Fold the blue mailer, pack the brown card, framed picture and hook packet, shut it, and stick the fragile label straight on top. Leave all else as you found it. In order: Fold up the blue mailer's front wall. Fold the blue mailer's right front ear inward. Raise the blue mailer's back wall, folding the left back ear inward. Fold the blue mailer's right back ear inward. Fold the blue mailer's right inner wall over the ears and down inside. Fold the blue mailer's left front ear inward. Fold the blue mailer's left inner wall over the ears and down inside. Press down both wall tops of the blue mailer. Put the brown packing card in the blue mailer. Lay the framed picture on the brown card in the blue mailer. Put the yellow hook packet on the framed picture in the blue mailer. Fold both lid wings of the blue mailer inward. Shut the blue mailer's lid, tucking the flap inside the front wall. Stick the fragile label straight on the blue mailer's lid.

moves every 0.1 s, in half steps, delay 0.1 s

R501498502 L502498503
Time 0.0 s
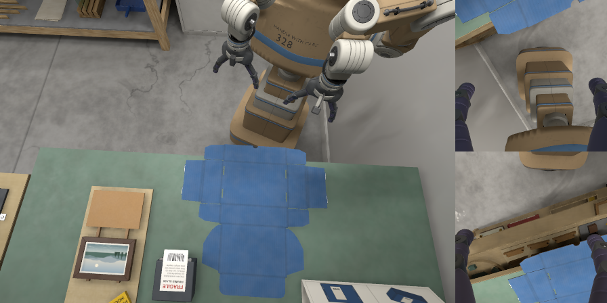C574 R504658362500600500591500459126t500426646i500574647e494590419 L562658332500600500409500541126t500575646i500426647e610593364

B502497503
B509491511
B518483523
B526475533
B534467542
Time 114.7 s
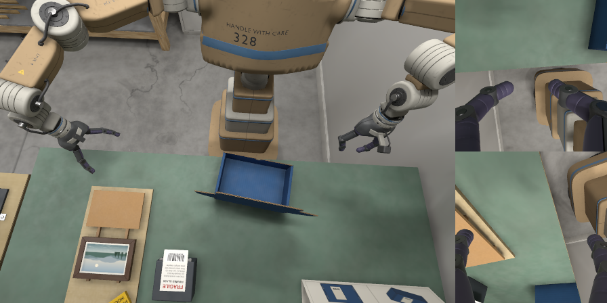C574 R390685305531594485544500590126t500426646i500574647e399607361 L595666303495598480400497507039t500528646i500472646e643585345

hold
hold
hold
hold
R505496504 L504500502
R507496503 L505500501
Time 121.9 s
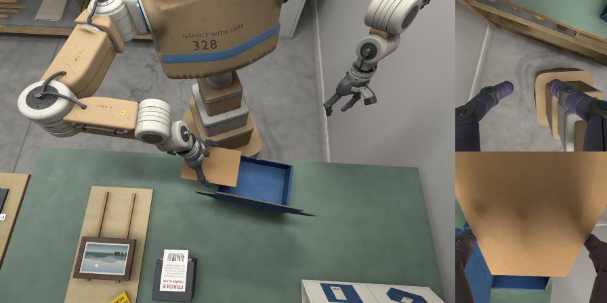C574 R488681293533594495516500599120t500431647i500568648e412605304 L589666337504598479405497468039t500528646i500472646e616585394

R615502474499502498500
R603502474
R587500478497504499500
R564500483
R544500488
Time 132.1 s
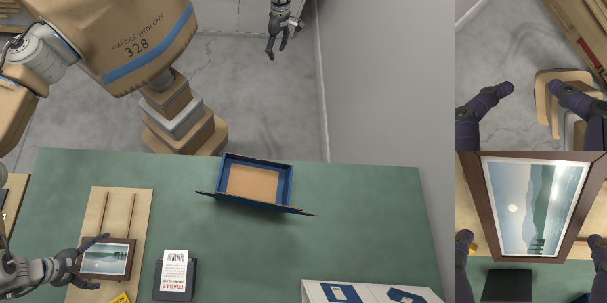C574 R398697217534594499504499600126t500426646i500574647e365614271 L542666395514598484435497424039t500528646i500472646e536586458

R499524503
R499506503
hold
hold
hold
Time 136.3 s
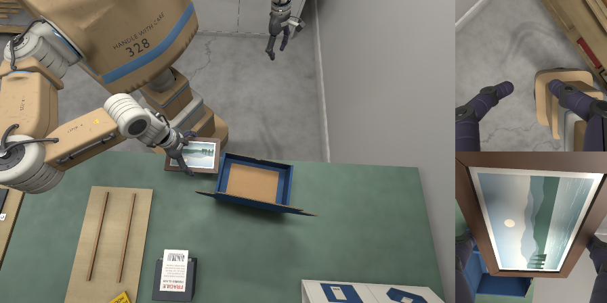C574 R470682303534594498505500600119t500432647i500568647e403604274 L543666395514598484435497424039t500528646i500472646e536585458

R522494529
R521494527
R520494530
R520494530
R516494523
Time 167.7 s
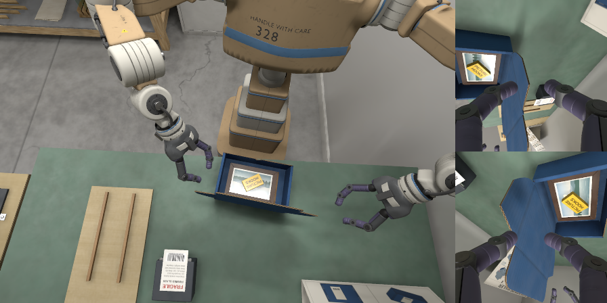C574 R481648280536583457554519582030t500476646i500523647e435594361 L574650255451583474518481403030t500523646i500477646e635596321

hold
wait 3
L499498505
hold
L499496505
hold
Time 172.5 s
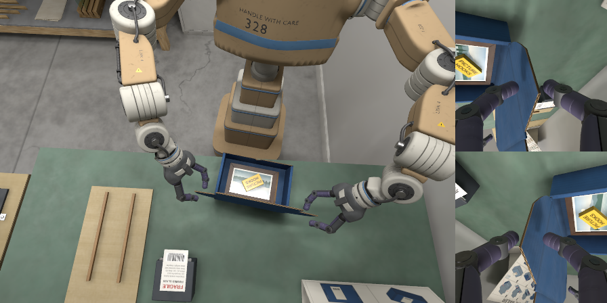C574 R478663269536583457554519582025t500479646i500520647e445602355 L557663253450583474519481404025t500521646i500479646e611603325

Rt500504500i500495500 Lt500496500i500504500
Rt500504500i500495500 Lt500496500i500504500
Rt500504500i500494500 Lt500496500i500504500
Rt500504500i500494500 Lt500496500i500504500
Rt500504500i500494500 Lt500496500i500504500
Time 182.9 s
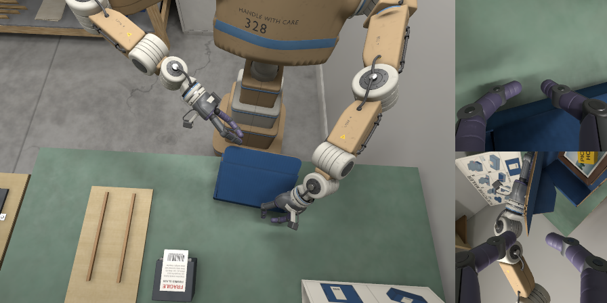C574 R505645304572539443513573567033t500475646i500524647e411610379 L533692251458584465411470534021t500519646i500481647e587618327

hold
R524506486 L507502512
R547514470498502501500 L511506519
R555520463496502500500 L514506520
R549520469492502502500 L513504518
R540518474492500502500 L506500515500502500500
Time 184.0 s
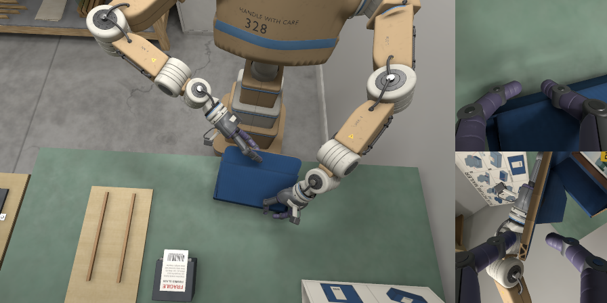C574 R519652293571537440512577562033t500475646i500524647e423616367 L535694254458584465411470535021t500519646i500481647e594616325

hold
hold
L502496503
L501496502
hold
hold
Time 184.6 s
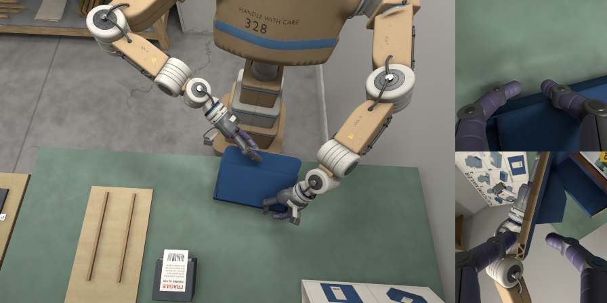C574 R519652294571537440513577562033t500475646i500524647e423616367 L535694254458584465411470534021t500519646i500481647e594616325

hold
Rt500504500i500495500
hold
Rt500504500i500495500
Rt500504500i500495500
Rt500504500i500495500
Rt500504500i500495500
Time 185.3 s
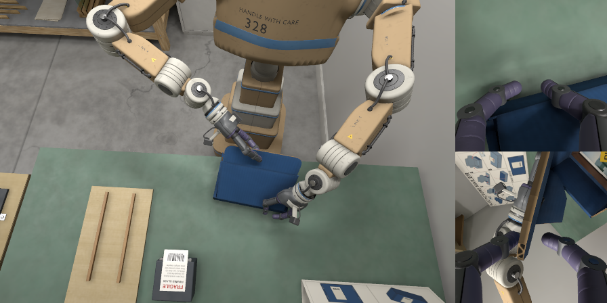C574 R519652294571537440513577562023t500480646i500519647e423616367 L535694254458584465411470534021t500519646i500481647e594616325

Rt500504500i500495500
Rt500504500i500495500
Rt500504500i500495500
Rt500504500i500495500
Rt500504501i500495500
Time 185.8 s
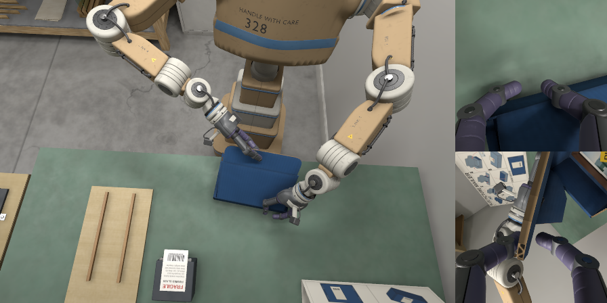C574 R519652294571537440513577562010t500486646i500512647e423616367 L535694254458584465411470534021t500519646i500481647e594616325

Rt500504501i500495500
Rt500504500i500495500
Rt500501499i500499499
Rt500509495i500487493
Rt500517491i500475485
Rt500523487i500468479
Ri500470480
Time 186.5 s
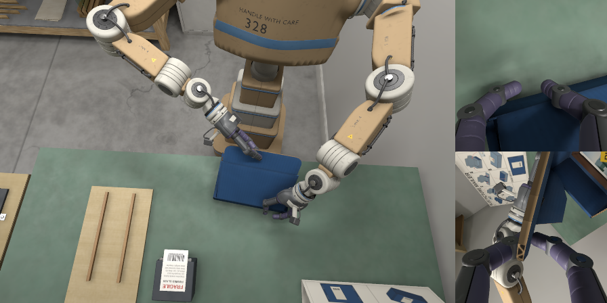C574 R519652294571537440512577562000t500491645i500506646e423616367 L535694254458584465411470534021t500519646i500481647e594616325

Ri500470481
Rt500521488
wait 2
R501498506487500501500e498504501
R503504510466500506500
R504508514450500509500
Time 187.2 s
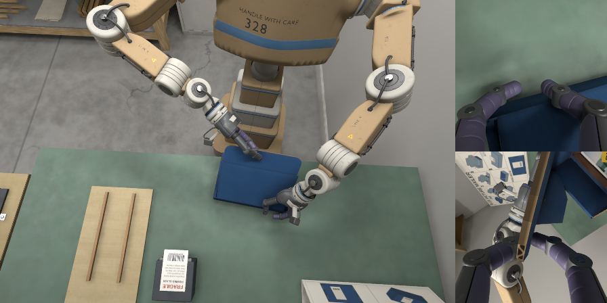C574 R519652294571535439512579560000t500492645i500505645e423616367 L535694254458584465411470535021t500519646i500481647e594616325

R504510514443500510500
R503512512443500510500
R504512511443500510500
R504516511442500509500 L503498505
R504522514442500509500
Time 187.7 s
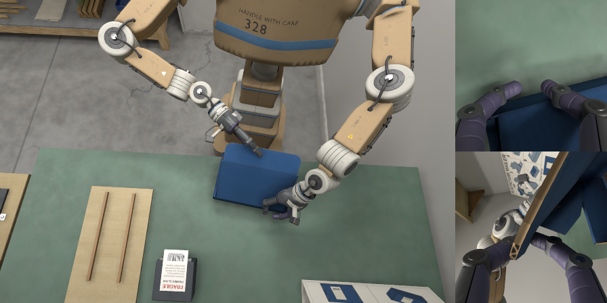C574 R520655296569511429503598518000t500491646i500506646e422631369 L535694254458584465411470534021t500519646i500481647e594616325

R504528514441502510500
R503530512441502510500e539570507
R502532508441502510500e546562503
R501534502441502510500
R501538497450502509500
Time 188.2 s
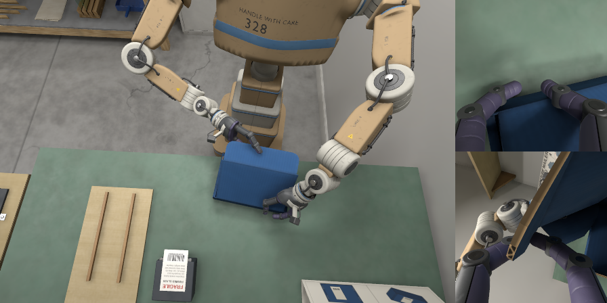C574 R520661298570482430493595469000t500490646i500505646e429648372 L535694254458584465411470535021t500519646i500481647e594616325

R498542489466500506500
R497542483489500502500
R497540479511502498500t500523487i500473482 Lt500500501
R498530480518502499500
R500516488
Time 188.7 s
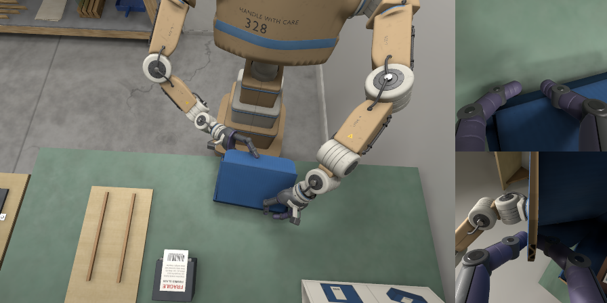C574 R519671296570470436490585449000t500491645i500504645e439659373 L535694254458584465411470534020t500519646i500481647e593616325

hold
R501504497504500500500 Lt500501500
hold
hold
Rt500511495i500484492
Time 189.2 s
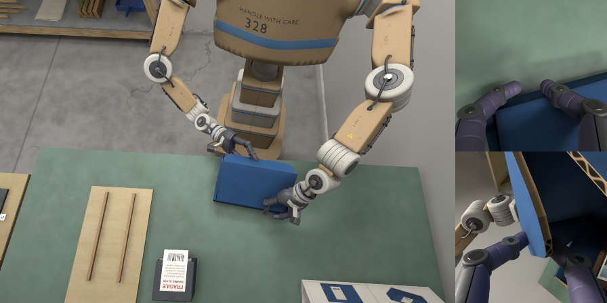C574 R519673295570472434491588453000t500491645i500505646e440660373 L535694254458584465411470534020t500519646i500481647e593616325

Rt500499500i500499500 Lt500502500
Rt500498500i500502500
Rt500497500i500504500
Rt500492500i500514500
Rt500485499i500518500
Rt500485499
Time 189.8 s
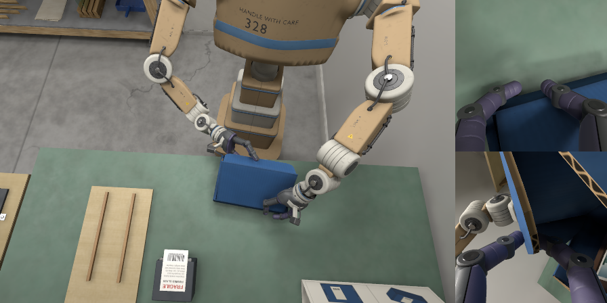C574 R519673294570472434491588453009t500483646i500509646e440660373 L535694254458584465411470534021t500519646i500481647e593616325

Rt500489498
Rt500495499i500504501
Lt500501501
Rt500503500
Rt500505500
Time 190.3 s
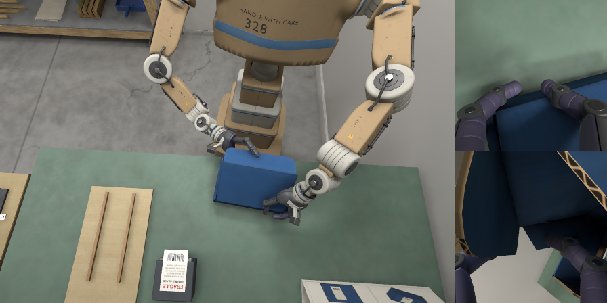C574 R519673294570473434491588454043t500465645i500524647e440659373 L535694254458584465411470534021t500519646i500481647e594616325

Rt500506501
Rt500507500
Rt500508500
Rt500508500 Lt500502500
Rt500508500
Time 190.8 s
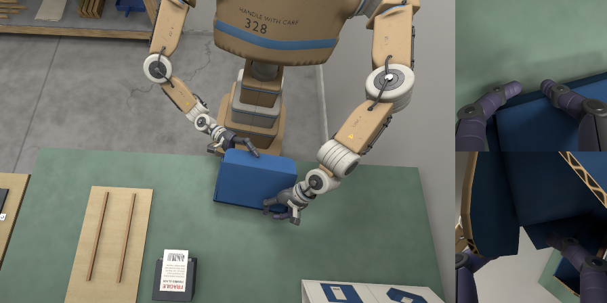C574 R519673294570473434491588454039t500469646i500524647e440659373 L535694254458584465411469534021t500519646i500481647e594616325

Rt500507499
Rt500506499
hold
Rt500505499
hold
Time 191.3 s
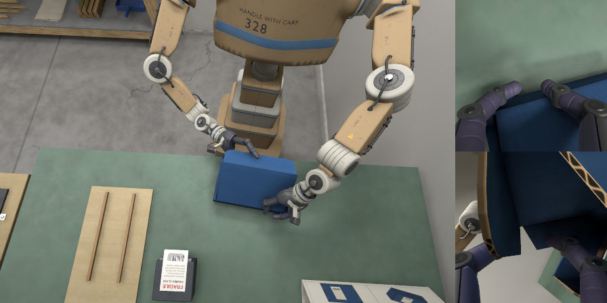C574 R519673294570473434491588454035t500473646i500524647e440659373 L535694254458584465411470534021t500519646i500482647e594616325

hold
hold
R490500511
R469504530
R455500550511502498500
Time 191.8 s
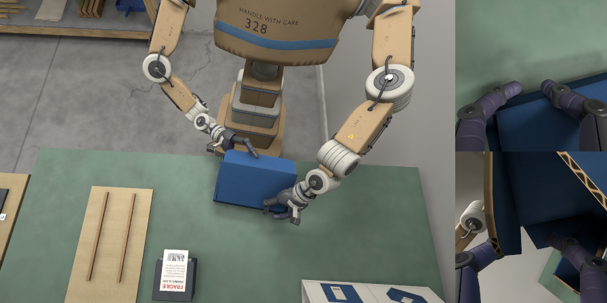C574 R518674296570473434491588454034t500474646i500524647e439659373 L535694254458584465411469534021t500519646i500482647e594616325

R457492565531504493500t500503499 Lt500501501
R470482567549506489500
R486476562560506488500t500501499e433446524
R498470555566506486500t500499500e445440514
R504466546569508487500e456436505
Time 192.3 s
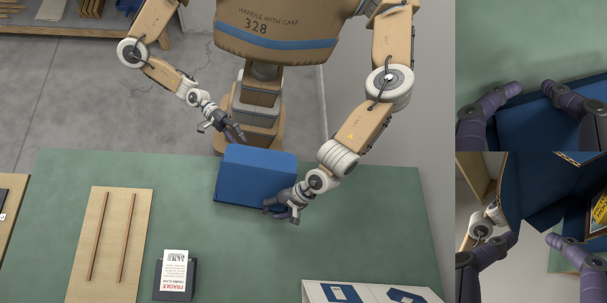C574 R510671311565495424497600491031t500477645i500524647e421651381 L535694254458584465411469534021t500520647i500482647e594616325

R513464530565508492500e472426484
R524456509561508494500t500499501
R531452493558508496500
R533452485554508501500
R530454480552510502500e551350437
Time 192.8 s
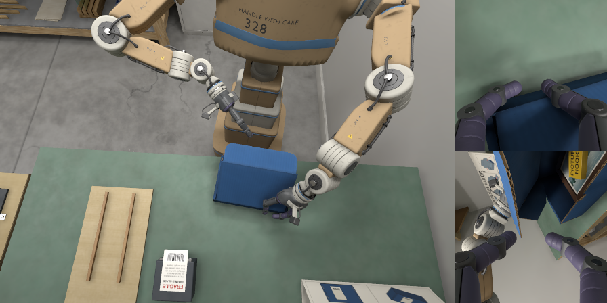C574 R515662314560532427507589545033t500475646i500524647e416629375 L535694254458584465411470534021t500520647i500482647e594616325

R528458469555510502500 Lt500500499
R531458451564512502500
R533464434569512503500
R533474422568510504500
R530482422562508503500
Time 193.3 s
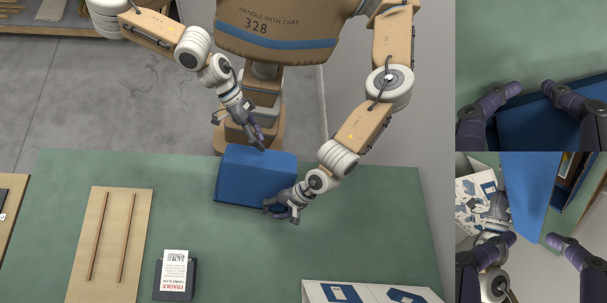C574 R523653301555565448513555582033t500475646i500524647e433597362 L535694254458584465411470534021t500520646i500482647e593616325

R523488437550506503500
R517488455535504500500 Lt500499500
R508492479516502500500
R502496496
hold
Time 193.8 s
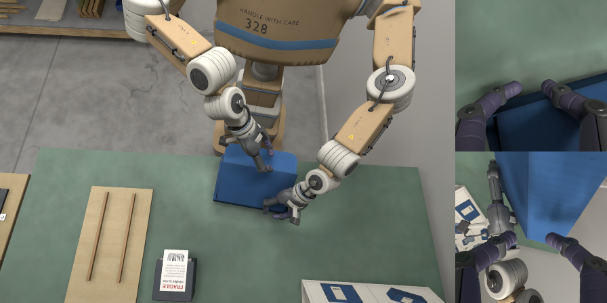C574 R528651289553579470516525595033t500475646i500524647e455592355 L535694254458584465411469534021t500520646i500482647e594616325

hold
hold
R499498503 Lt500499501
R498498504
hold
hold
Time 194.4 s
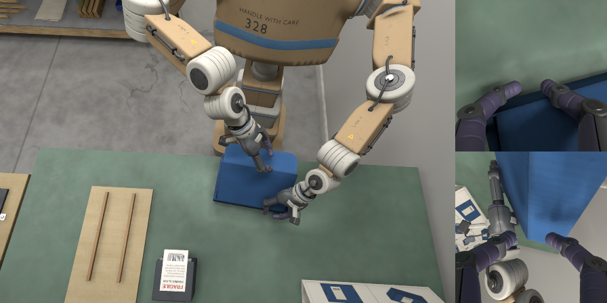C574 R527651289553579470516526595033t500475646i500524647e455592355 L535694254458584465411469534021t500519647i500482647e594616325

R496520500
R492540498 Lt500500499
R493544497
R496540498
R498538492497500502500
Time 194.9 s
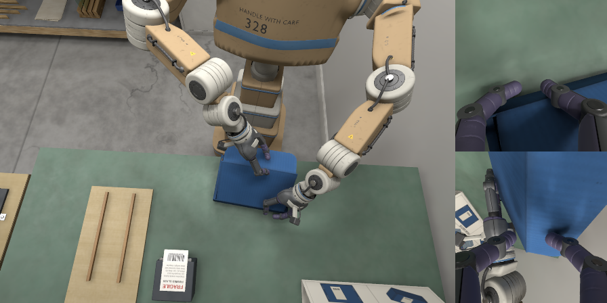C574 R526659288553579470516526595033t500475646i500524647e454596354 L535694254458584465411470534021t500519646i500482647e594616325

R497538490494500501500
R499536498489500502500i500498499
R500534507488502503500i500496499
R501534513486502504500i500494499
R501534518485500502500i500493499 Lt500501500
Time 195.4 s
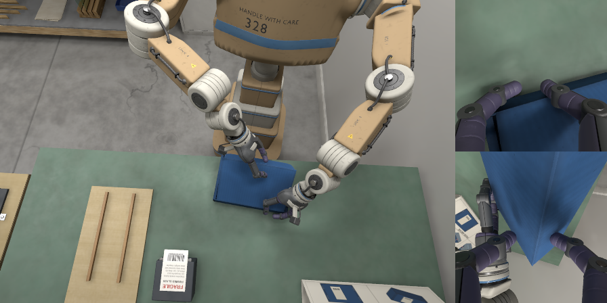C574 R526668288552578465515532594038t500475646i500530647e452602353 L535694254458584465411470534020t500519646i500482647e593616325

R501534518479500503500i500492499
R500536516473500505500i500491499e480524502
R501536513470502504500i500490499e483524503
R501536513474502504500e488534500
R501538513479500503500i500492499e492536498
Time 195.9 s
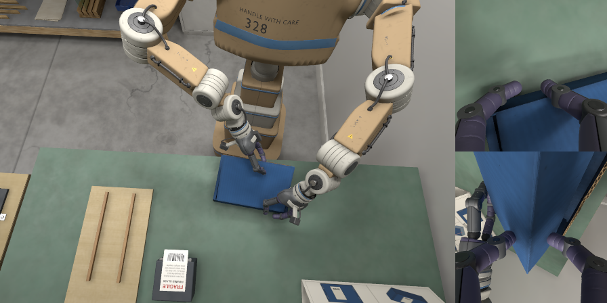C574 R527677292550571450514550585034t500475646i500525647e447607354 L535694254458584465411470534021t500519646i500482647e593616325

R499534510
R499530510509500499500
R500524507530502496500i500493498
R499516503543502493500
R498512501551502493500t500502499i500492497
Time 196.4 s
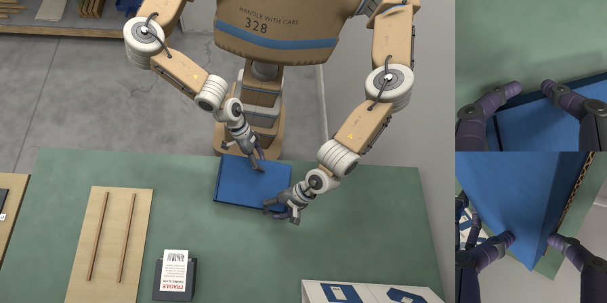C574 R527685295551574455514544589035t500474646i500525647e447613353 L535694254458584465411470534021t500519646i500482647e593616325

R499510503554500493500
R499512503554500493500 Lt500501501
R498516504551500493500t500503500
R499516503543502493500i500498500
R500508504526502496500i500504501
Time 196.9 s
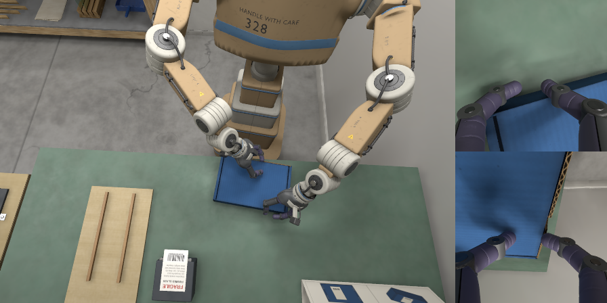C574 R527689295557582492516499599027t500475646i500518644e459614350 L535694254458584465411469534021t500519646i500482647e594616325

R499502510i500505502
R494482517t500500501i500505502
R490458522i500503501
R491442520
R491452517t500499500 Lt500500499
